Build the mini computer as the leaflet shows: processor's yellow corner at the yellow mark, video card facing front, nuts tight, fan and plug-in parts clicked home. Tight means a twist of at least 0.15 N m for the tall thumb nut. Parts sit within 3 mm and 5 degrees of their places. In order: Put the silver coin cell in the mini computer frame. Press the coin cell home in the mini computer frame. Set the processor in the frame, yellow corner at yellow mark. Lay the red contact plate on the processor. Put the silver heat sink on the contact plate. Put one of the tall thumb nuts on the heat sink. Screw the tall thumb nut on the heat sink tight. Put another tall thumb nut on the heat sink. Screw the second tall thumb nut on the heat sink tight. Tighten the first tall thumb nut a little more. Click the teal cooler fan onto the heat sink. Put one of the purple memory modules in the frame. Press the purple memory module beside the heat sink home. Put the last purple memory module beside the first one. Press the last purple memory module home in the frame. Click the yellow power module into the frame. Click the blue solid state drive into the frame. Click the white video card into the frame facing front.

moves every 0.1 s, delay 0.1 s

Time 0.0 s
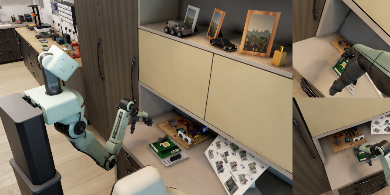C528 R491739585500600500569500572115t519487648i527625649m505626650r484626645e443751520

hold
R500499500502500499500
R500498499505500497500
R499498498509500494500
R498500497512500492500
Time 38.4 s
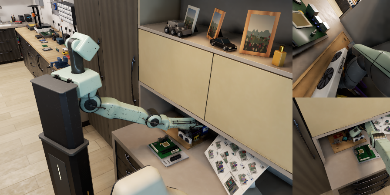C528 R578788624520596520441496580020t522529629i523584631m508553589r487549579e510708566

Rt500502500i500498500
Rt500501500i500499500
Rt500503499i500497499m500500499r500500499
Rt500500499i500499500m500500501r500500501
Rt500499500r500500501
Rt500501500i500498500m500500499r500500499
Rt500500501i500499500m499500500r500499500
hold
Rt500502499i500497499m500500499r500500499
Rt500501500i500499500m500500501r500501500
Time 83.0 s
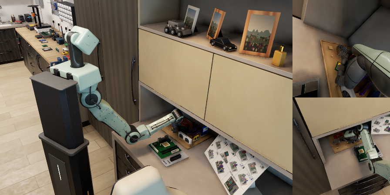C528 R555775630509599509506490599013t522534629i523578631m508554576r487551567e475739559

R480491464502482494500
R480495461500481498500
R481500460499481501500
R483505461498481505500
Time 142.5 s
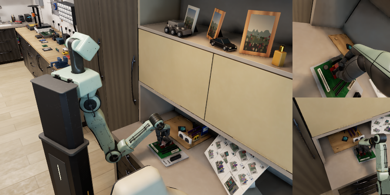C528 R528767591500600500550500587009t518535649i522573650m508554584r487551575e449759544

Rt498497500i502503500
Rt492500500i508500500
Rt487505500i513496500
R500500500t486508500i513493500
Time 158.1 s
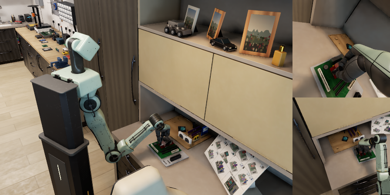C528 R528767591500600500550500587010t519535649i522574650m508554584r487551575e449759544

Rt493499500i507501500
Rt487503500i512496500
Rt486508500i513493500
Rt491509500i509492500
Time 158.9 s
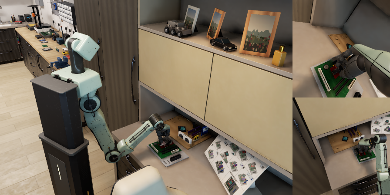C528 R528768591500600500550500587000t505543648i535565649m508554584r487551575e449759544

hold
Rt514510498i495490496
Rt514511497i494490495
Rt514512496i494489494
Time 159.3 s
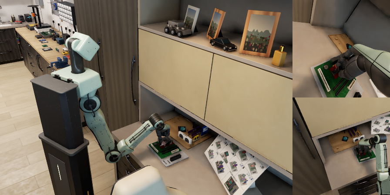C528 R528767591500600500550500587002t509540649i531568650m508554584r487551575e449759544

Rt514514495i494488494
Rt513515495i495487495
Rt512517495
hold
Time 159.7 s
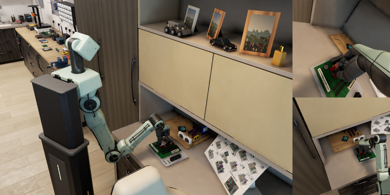C528 R528767591500600500550500587007t516537649i524571650m508554584r487551575e449759544

Rt502499499i498502500
Rt501496499i499505500
Rt500496499
Rt496498500i504502500
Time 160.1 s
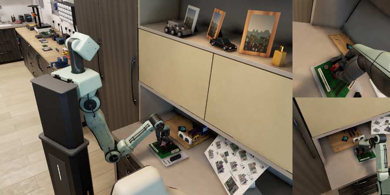C528 R528767591500600500550500587012t519534648i522575650m508554584r487551575e449759544

Rt490502500i510499500
Rt486506500i514494500
Rt487508500i511492500
Rt495509500i504491499
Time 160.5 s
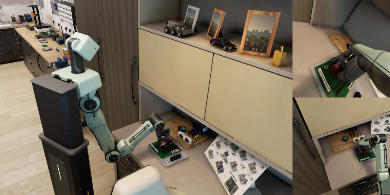C528 R528767591500600500550500587006t504537649i536571650m508554584r487551575e449759544

Rt505512499i496489497
Rt512515498i492486495
Rt515509499i494490496
hold
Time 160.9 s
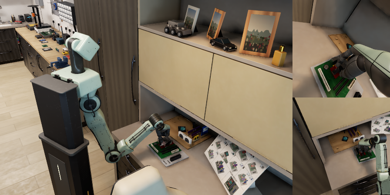C528 R528767591500600500550500587000t505544648i533566649m508554584r487551575e449759544

Ri495490496
Rt514511497
Ri494489495
Rt514513496
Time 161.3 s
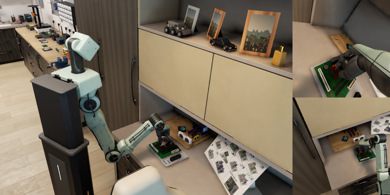C528 R528767591500600500550500587003t510539649i530569650m508554584r487551575e449759544

Rt514514495i495487494
Ri495486494
Rt512517494
Rt504500500i497501500
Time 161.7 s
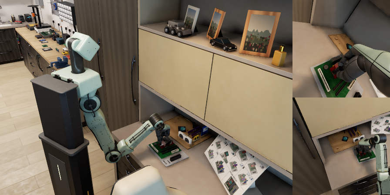C528 R528768591500600500550500587007t517536649i522572650m508554584r487551575e449759544

Rt501498500i500503500
Rt500496500i500505500
Rt498497499i503503499
Rt492500500i508500500
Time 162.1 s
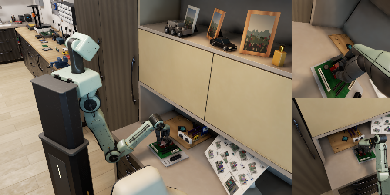C528 R528767591500600500550500587013t518533649i522576650m508554584r487551575e449759544

Rt487504500i513496500
Rt486508500i513493500
Rt492509500i507492500
Rt502511499i499490498
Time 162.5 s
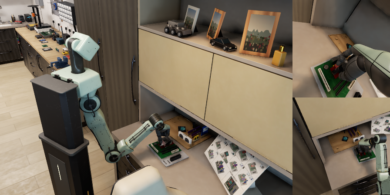C528 R528767591500600500550500587006t504538649i536571650m508554584r487551575e449759544

Rt510514498i493486496
Rt513514498i493485495
Rt514509499i495490497
Ri495490496
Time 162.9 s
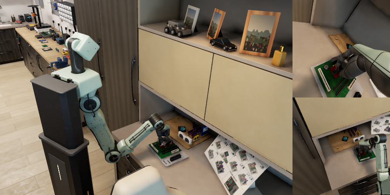C528 R528767591500600500550500587000t506543649i534565650m508554584r487551575e449759544

Rt514509498i494490495
Rt514511497i494490495
Rt515512496i494489494
Rt514514495i494488494
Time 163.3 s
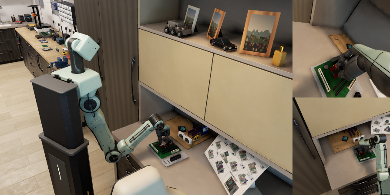C528 R528767591500600500550500587003t510539649i530569650m508554584r487551575e449759544

Rt513515495
Rt512516495i497486495
Ri499485495
Rt502499499i497502500
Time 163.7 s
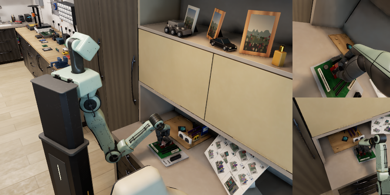C528 R528768591500600500550500587007t518537649i523572650m508554584r487551575e449759544

Rt501496499i499505500
Rt499496500
Rt495498500i506502500
Rt488502500i511498500
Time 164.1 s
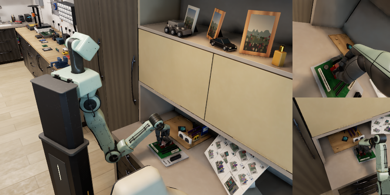C528 R528767591500600500550500587014t517532649i523577650m508554584r487551575e449759544

Rt486507500i514494500
R500500500t489509500i510492500
Rt498510500i503491499
Rt507513499i495487497
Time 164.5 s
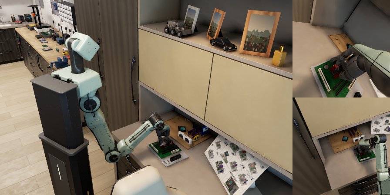C528 R528767591500600500550500587001t503541649i537568650m508554584r487551575e449759544

Rt512514498i492485495
Rt514509499i494490496
hold
Rt514509498i495490496
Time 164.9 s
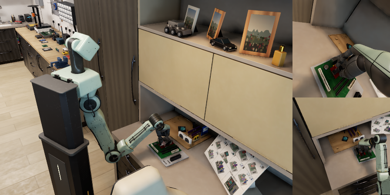C528 R528767591500600500550500587000t506542649i533566650m508554584r487551575e449759544

Rt514511497i495490495
Rt514512496i494489494
Rt514513495i494488494
Rt513515495i494487495
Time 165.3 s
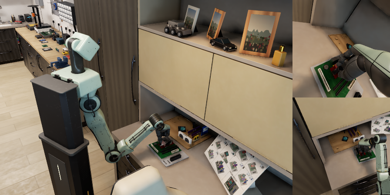C528 R528768591500600500550500587005t512538649i528570650m508554584r487551575e449759544

Rt513516495i496486495
hold
Rt503500500i498501500
Rt501497500i499504500
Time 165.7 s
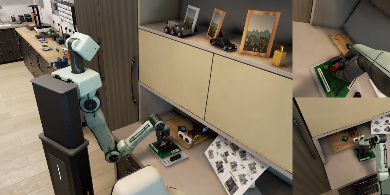C528 R528768591500600500550500587008t519536649i522573650m508554584r487551575e449759544

Rt500496499i499505499
Rt496497499i503503499
Rt490500500i509499500
Rt486505500i513495500
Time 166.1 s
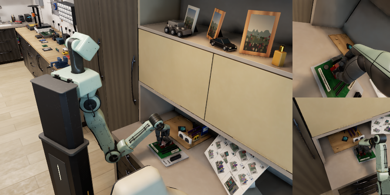C528 R528767591500600500550500587014t517532648i523577649m508554584r487551575e449759544

Rt487509500i512492500
Rt494509500i506492500
Rt504511499i498489498
Rt511514498i493486496
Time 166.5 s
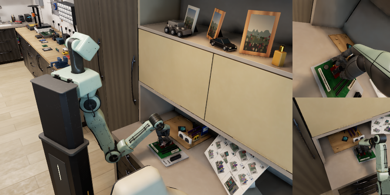C528 R528767591500600500550500587001t503541649i537568650m508554584r487551575e449759544

Rt513514498i493486495
Rt514509499i495490496
Ri495490496
Rt514510498i494490496
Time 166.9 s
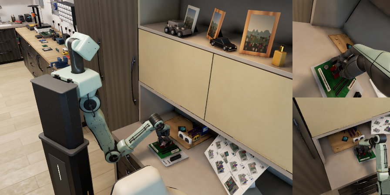C528 R528767591500600500550500587000t507542649i534566650m508554584r487551575e449759544

Rt514511497i493490495
Rt515512496
Rt515514495i495488494
Ri496486494
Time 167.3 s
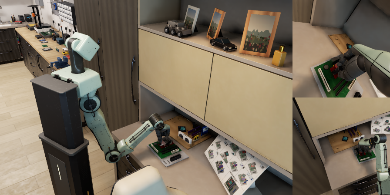C528 R528767591500600500550500587005t512538649i528570650m508554584r487551575e449759544

Rt512517494
Ri499485495
Rt501498499i498503500
Rt500495500i499505500
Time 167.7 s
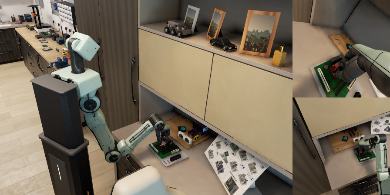C528 R528768591500600500550500587008t520536649i522572650m508554584r487551575e449759544

Rt498496500i502505500
Rt493499500i507501500
Rt487504500i512497500
Rt486508500i513493500
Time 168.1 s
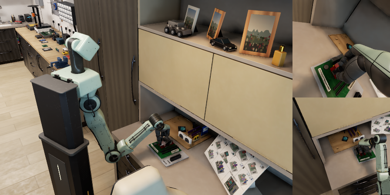C528 R528767591500600500550500587014t514533649i526577650m508554584r487551575e449759544

Rt491509500i509492500
R500500500t500510499i501490498
Rt508513498i494487496
Rt512514498i492485495
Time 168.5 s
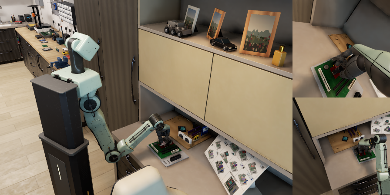C528 R528768591500600500550500587000t504543648i536566649m508554584r487551575e449759544

Rt514509500i494490497
Rt514509499
Ri495490495
Rt513511497i494489495
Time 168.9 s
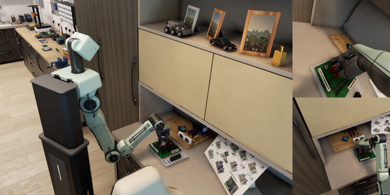C528 R528767591500600500550500587000t508541649i533567650m508554584r487551575e449759544

Rt514512496i494489494
Rt514513495i494488494
Rt513515495i495487494
Rt512516495
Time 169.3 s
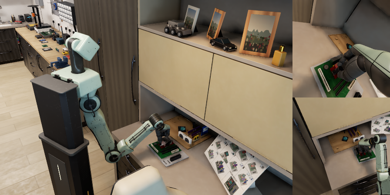C528 R528768591500600500550500587007t515537649i525571650m508554584r487551575e449759544

Rt510517495i499485495
Rt502499499i498502500
Rt501496499i499505500
Rt500496500
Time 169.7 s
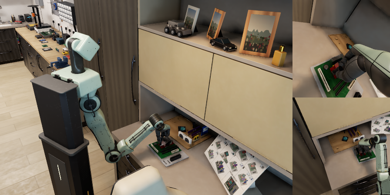C528 R528768591500600500550500587010t519535649i521574650m508554584r487551575e449759544

Rt496498500i505502500
Rt489502500i510498500
Rt485506500i513494500
Rt487508500i511492500
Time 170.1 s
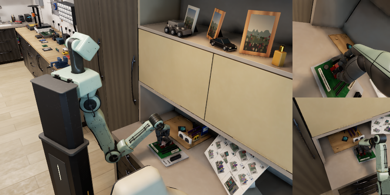C528 R528768591500600500550500587012t511534649i529575650m508554584r487551575e449759544

R500500500t496509500i504492499
Rt506512499i497489497
Rt512515498i492485495
Rt514509499i494489497
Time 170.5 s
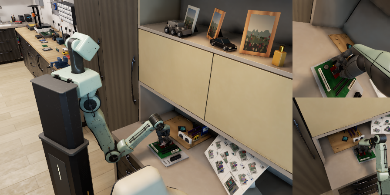C528 R528768591500600500550500587000t505543649i535565649m508554584r487551575e449759544

Ri495490497
Rt514509499i495490496
Rt514511497
Rt514512496i494489494
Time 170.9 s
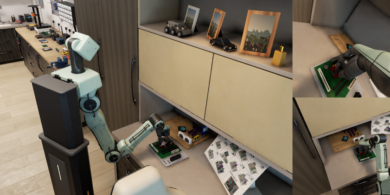C528 R528767591500600500550500587001t508541649i532567650m508554584r487551575e449759544

Rt514513495i494488494
Rt514514495i494488494
Rt513516495
Rt511517495i498486495
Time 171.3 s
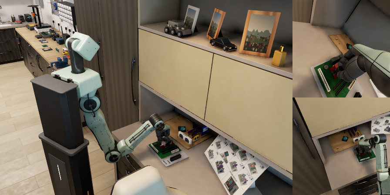C528 R528768591500600500550500587007t515537649i525571650m508554584r487551575e449759544

Rt503500500i497501500
Rt501497499i498503500
Rt501496500i500505500
Rt498497500i502503500
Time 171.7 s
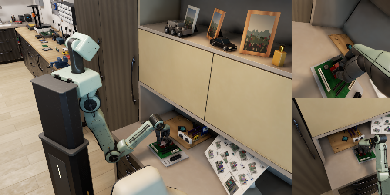C528 R528768591500600500550500587011t518535649i521575650m508554584r487551575e449759544

Rt492500500i508500500
Rt487504500i513496500
Rt486508500i513492500
Rt492509500i507492500
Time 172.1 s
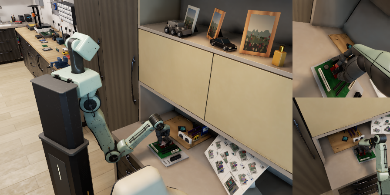C528 R528768591500600500550500587010t508535649i533574650m508554584r487551575e449759544

Rt502511499i499490498
Rt510514498i493486496
Rt513514498i493485495
Rt514509499i495490496
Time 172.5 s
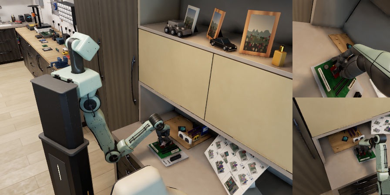C528 R528768591500600500550500587000t505544649i534566650m508554584r487551575e449759544

Ri495490496
Rt514509498i494490495
Rt514511497i494489495
Rt515512496i494489494
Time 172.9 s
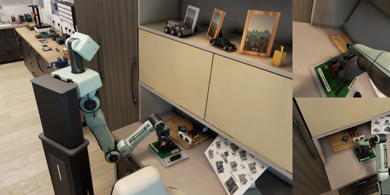C528 R528768591500600500550500587001t508541649i532568650m508554584r487551575e449759544

Ri494488494
Rt514515495i495487494
Ri496486495
Rt510517495i499485495
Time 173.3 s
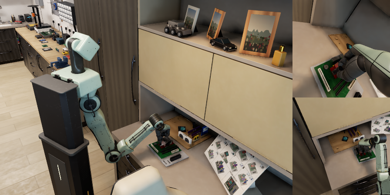C528 R528768591500600500550500587007t516537649i524572650m508554584r487551575e449759544

Rt502498499i499502500
Rt500495499i500505500
Rt499496500i501504500
Rt494498500i506502500
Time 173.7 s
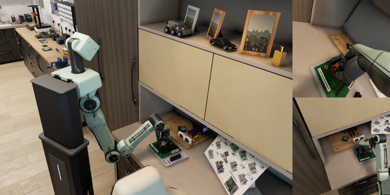C528 R528768591500600500550500587012t519534648i521576650m508554584r487551575e449759544

Rt488503500i511497500
Rt485507500i513493500
Rt489509500i510492500
Rt498510500i503491499
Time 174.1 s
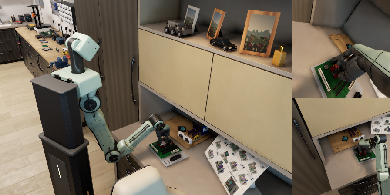C528 R528768591500600500550500587007t505537649i535572650m508554584r487551575e449759544

Rt508513499i496488497
Rt512514498i492485495
Rt514509499i494490496
hold
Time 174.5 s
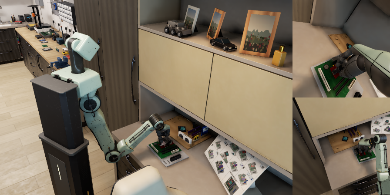C528 R528768591500600500550500587000t506543649i534566650m508554584r487551575e449759544

Rt514509498i495490495
Rt514511497i494490495
Rt514512496i493489495
Rt514513496
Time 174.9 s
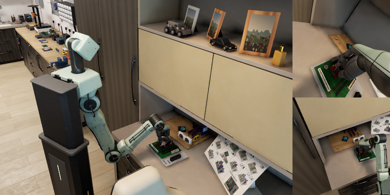C528 R528768591500600500550500587004t510539649i530569650m508554584r487551575e449759544

Rt513515495i495487494
Rt512516494i496486494
Rt511517494
Rt503500500i498501500
